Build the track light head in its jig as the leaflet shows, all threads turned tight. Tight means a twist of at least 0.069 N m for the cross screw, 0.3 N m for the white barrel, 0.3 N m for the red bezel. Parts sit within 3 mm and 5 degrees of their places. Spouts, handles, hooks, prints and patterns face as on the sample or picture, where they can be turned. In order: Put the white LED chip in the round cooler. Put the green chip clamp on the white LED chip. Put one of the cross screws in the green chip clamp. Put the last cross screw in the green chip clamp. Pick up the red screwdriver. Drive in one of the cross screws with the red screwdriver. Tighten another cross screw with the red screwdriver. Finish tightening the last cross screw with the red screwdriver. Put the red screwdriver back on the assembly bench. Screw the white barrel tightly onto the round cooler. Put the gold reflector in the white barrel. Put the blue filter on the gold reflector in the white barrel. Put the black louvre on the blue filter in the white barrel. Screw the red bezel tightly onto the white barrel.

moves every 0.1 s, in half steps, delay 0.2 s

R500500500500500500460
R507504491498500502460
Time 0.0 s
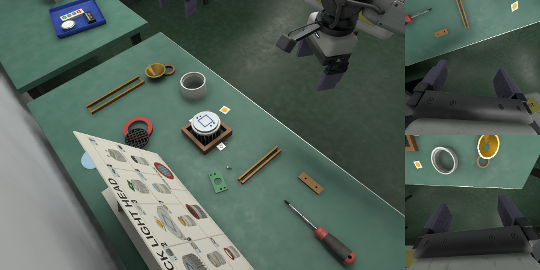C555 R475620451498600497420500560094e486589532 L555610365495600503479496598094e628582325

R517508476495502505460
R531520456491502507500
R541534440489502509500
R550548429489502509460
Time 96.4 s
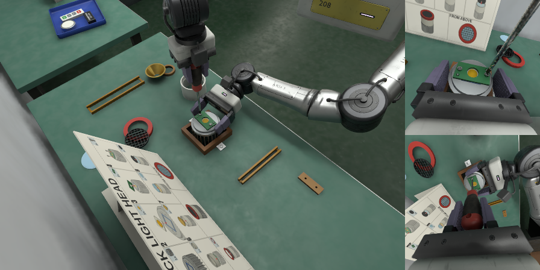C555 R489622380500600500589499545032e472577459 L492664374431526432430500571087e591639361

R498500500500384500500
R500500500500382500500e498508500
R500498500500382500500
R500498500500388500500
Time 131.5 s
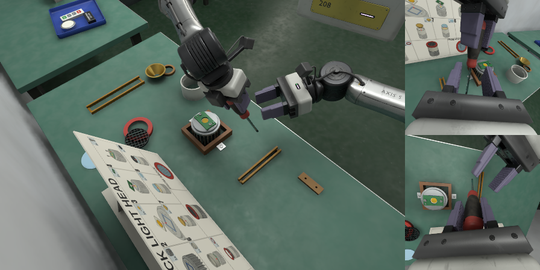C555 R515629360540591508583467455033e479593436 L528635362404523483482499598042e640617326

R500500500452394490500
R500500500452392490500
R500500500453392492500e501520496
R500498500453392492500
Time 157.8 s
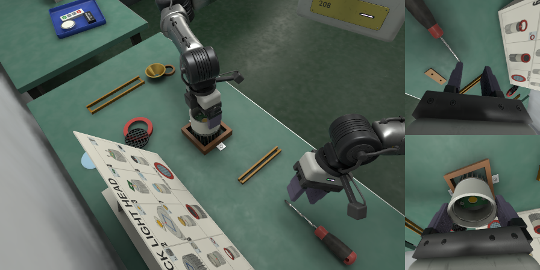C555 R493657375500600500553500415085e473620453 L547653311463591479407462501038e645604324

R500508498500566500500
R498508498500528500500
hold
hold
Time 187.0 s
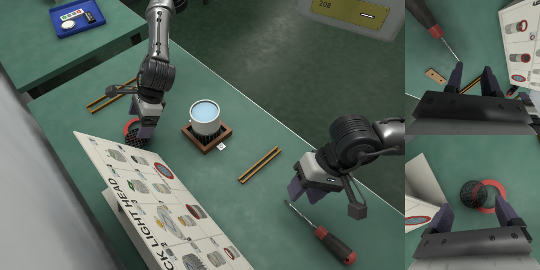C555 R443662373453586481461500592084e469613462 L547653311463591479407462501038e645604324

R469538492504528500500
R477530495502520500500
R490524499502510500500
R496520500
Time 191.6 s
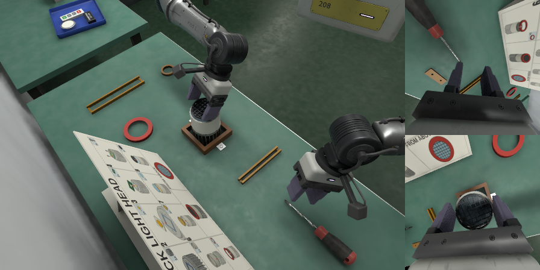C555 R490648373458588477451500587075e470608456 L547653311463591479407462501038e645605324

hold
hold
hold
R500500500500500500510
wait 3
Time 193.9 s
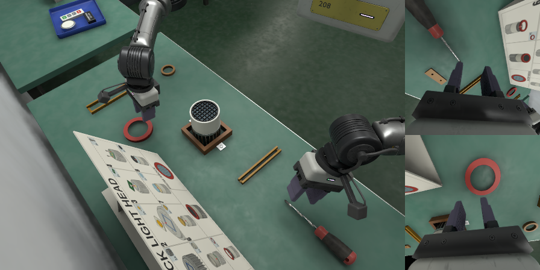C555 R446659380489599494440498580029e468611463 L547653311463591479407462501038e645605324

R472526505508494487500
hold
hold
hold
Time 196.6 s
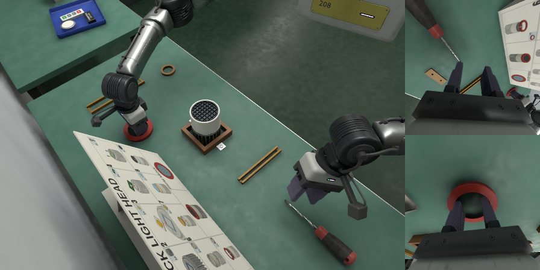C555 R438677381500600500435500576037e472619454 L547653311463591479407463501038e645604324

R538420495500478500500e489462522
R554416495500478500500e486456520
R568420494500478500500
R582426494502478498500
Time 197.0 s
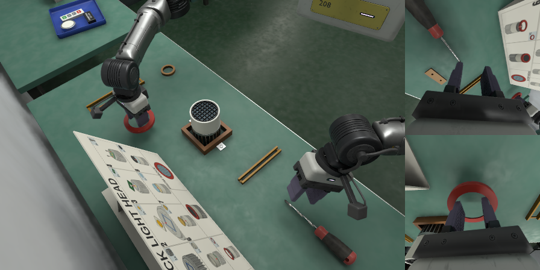C555 R443664381500600500426500568037e470614457 L547653311463591479407462501038e645604324

R592436491502478498500
R597448490500478500500
R601460489500478500500
R606468491500478498500
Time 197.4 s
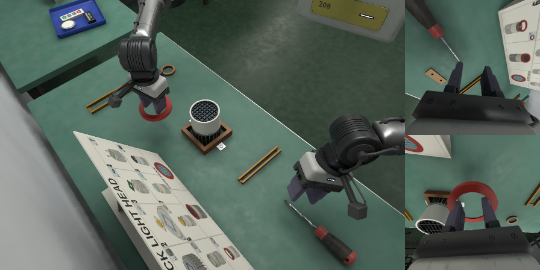C555 R460649379500600500417500555037e468607461 L547653311463591479407462501038e645605324

R607480489500478498500
R603490489500478498500
R590502491500478498500e507500477
R566510494502478500500e506496481
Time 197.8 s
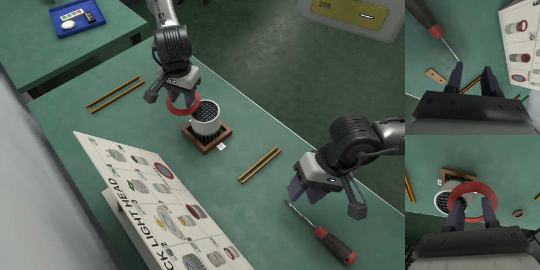C555 R479644378500600499410500543037e469605459 L547653311463591479407463501038e645605324

R538512497500482500500e504498485
Re501506496
R504500500
hold
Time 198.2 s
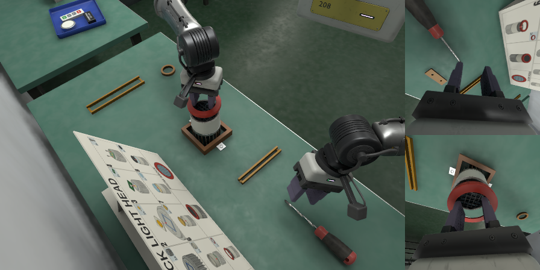C555 R493645377500600500404500529037e470605455 L547654311463591479407463501038e645605324

hold
hold
R498510496
R497522490
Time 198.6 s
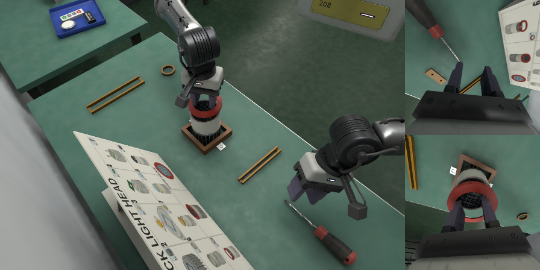C555 R494645377500600499404500529037e470606455 L547653311463591479407463501038e645604324

R497526490
R499522494
R500518498
R500516500
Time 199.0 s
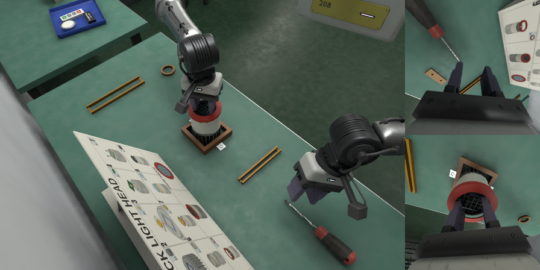C555 R493649375500600499404500529037e471607454 L547653310463591479407463501038e645604324

hold
hold
R500504500500546500500
R500504500500592500500
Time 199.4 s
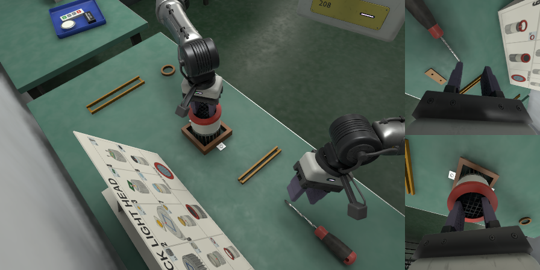C555 R493651375500600500404500529037e471609454 L547653311463591479407462501038e645604324

R500504500500614500500e500502500
R500504500498616500500
R500504500498618500500
R500504500500620500500
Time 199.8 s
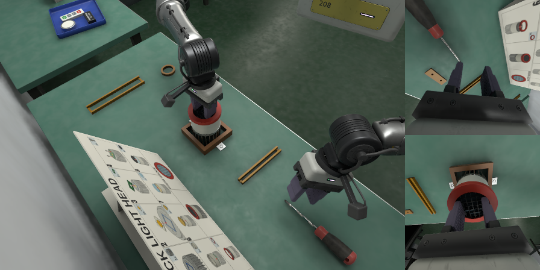C555 R493651375500600500437500578037e471609454 L547653311463591479407462501038e645604324

R500504500500618500500
R500504500498618500500e500506502
R500504500498618500500
R500504500498618498500
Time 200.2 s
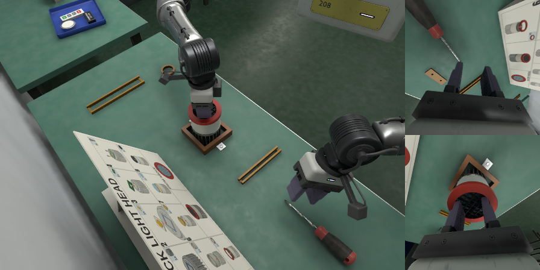C555 R493651375499600500515500599037e471611454 L547653311463591479407462501038e645604324

R500504500498618498500e500504500
R500504500498618500500
R500504500498618500500
R500504500498618500500
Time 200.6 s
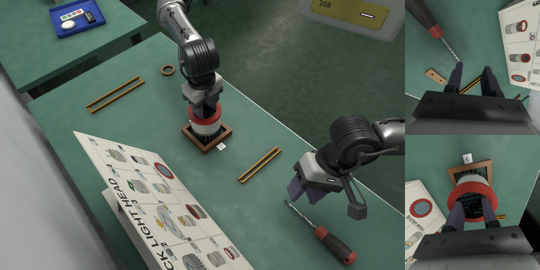C555 R493651375500600500583500556037e471612454 L547653310463591479407462501038e645604324

R500504500498618500500
R500504500498618500500e500506502
R500504500498618500500
R500504500498618500500
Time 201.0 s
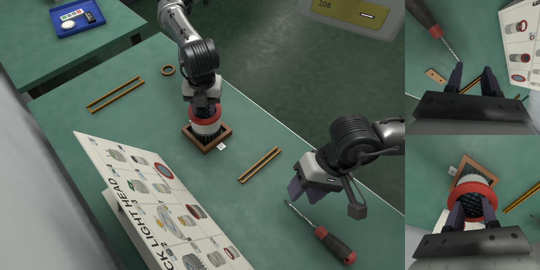C555 R493651375500600500597500477037e471613453 L547653311463591479407462501038e645604324

R500504500498618500500
R500504500498618500500e500508502
R500504500498618500500
R500504500498618500500
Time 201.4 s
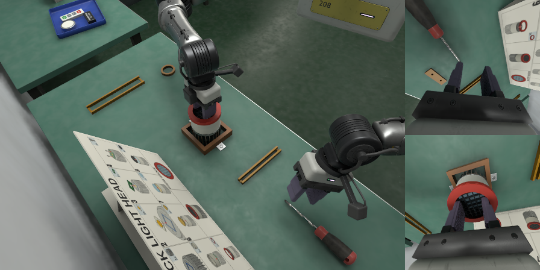C555 R493651375500600500549500413037e472615453 L547653310463591479407462501038e645604324

R500504500498618500500
R500504500498618500500e500508504
R500504500498618500500
R500504500498610500500
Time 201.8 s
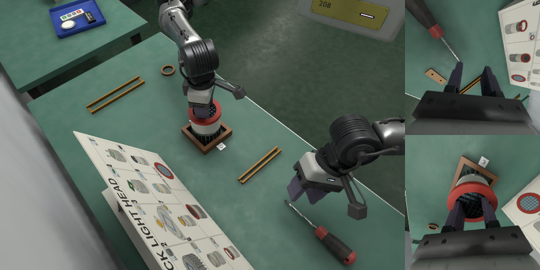C555 R493652375500600500479500402037e472617453 L547653311463591479407462501038e645604324

R500504500498572502500
R500504500498532502500
hold
hold
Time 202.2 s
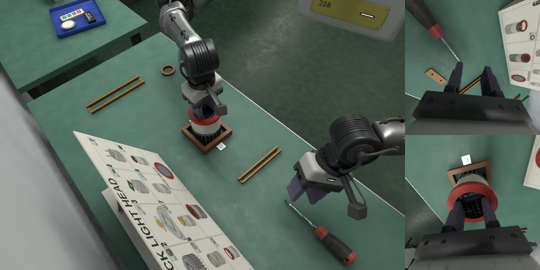C555 R493652375500600500419500441037e472618453 L547653311463591479407462501038e645604324

R500502500498500502490
R500502500498500500490
R500502500498500500490
hold
R500502500
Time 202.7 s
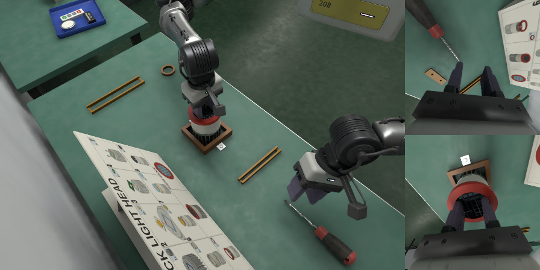C555 R493652375500600500418500442036e472618453 L547653311463591479407462501038e645604324

hold
R500498500500498500500
R500488500500484500500
R500480498500470500540
R500482498502464500540
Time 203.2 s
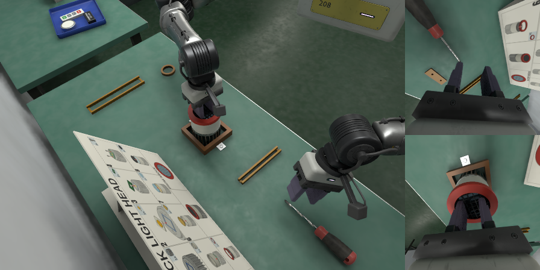C555 R493652375500600499418499442027e472619453 L547653311463591479407462501038e645604324

R500494500502460500537
R500500500500436500500e498486498
R500500500500408500500
R500498500500392500500
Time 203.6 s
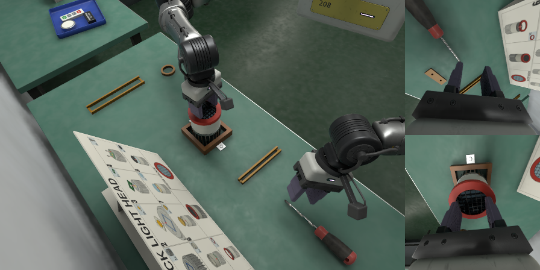C555 R493649375500600500435500424054e472617453 L547653310463591479407462501038e645604324

R500500500500390500500
R500502500500390500500
R500502500500388500500
R500500500500388500500e498488500
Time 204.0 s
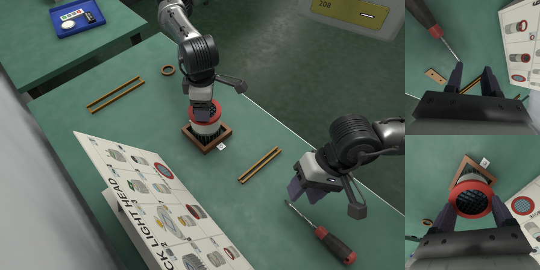C555 R493649375500600500499500400073e472615453 L547653311463591479407462501038e645604324

R500498500500388500500
R500498500500390500500
R500502500500390500500
R500502500500390500500
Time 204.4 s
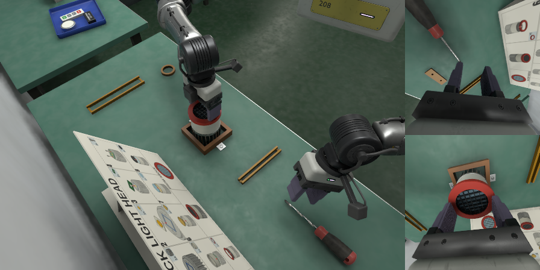C555 R493649375500600500570500429073e471613453 L547653311463591479407462501038e645604324

R500500500500388500500e498490502
R500498500500388500500
R500498500500390500500
R500502500500388500500
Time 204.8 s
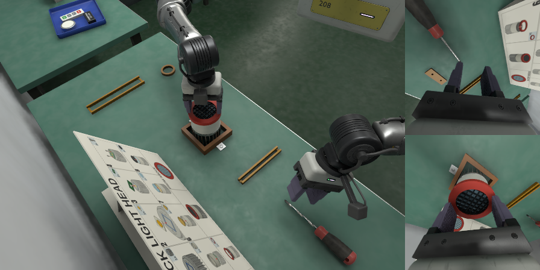C555 R493649375500600500600500490073e471612453 L547653311463591479407462501038e645604324

R500500500500390500500
R500500500500390500500e498492502
R500500500500390500500
R500500500500388500500
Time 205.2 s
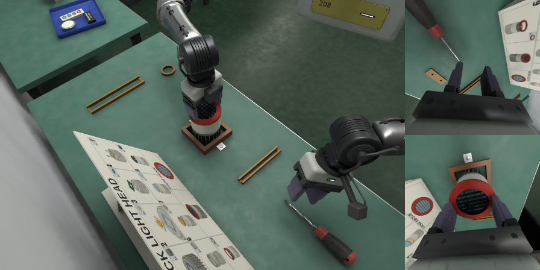C555 R493649375500600500577500564073e471611453 L547653311463591479407462501038e645604324

R500500500500388500500
R500500500500390500500e500492498
R500500500500390500500
R500498500500390500500
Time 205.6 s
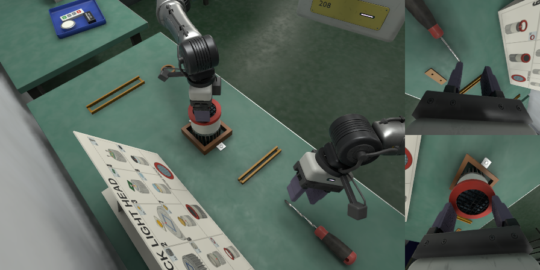C555 R493649375500600500499500600073e471610453 L547653311463591479407462501038e645604324

R500500500500388500500
R500500500500388500500e499494504
R500500500500388500500
R500500500500390500500
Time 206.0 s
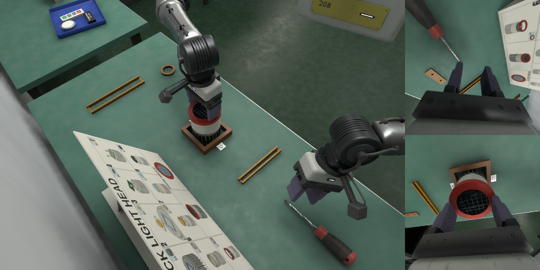C555 R493649375500600500429500570073e471609453 L547653311463591479407462501038e645604324

R500502500500396500500
R500510500500432500500
R500516500500480500500
R500514500500540498500e500504500
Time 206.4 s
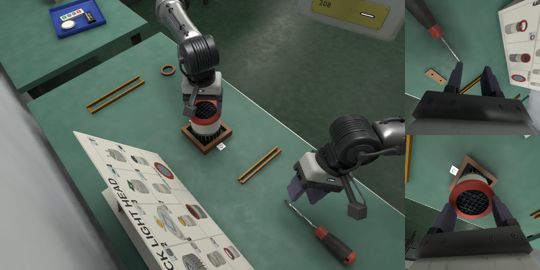C555 R493649375500600500400500500073e471609453 L547653311463591479407462501038e645604324

R500504500500584500500e500502500
R500504500500608500500
R500504500500614500500
R500504500500616500500e500502500
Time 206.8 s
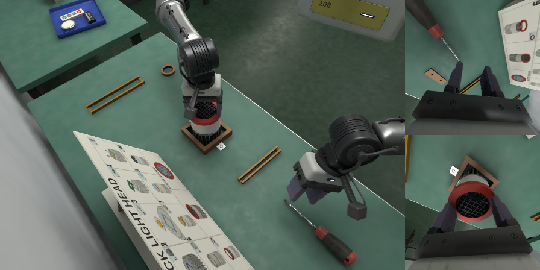C555 R493651375500600500401500517073e471609453 L547653311463591479407462501038e645604324

R500504500500614500500
R502504500500614500500
R502504500500614500500
R502504500500614500500
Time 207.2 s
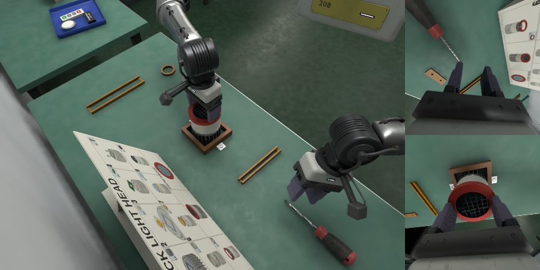C555 R493651375500600500443500582073e471610453 L547653311463591479407462501038e645604324

R502504500500614500500e500502500
R502504500500612500500
R502504500500612500500
R502504498500614500500
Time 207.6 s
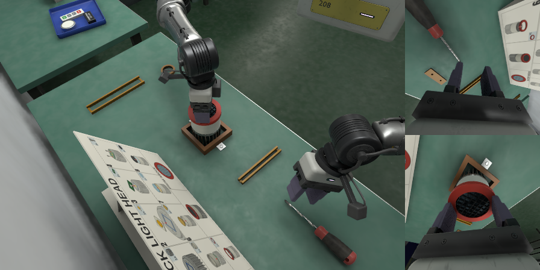C555 R493651375500600500519500598073e471612454 L547653311463591479407462501038e645604324

R502504498500614500500
R502504498500614500500e502506498
R502504498500614500500
R500504498500614500500
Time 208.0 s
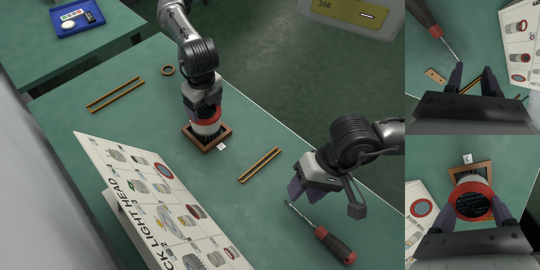C555 R493651375500600500583500556073e471613453 L547653311463591479407462501038e645604324

R500504498500614500500
R500504498500614500500e500504502
R500504498500606500500
R500504498500570500500
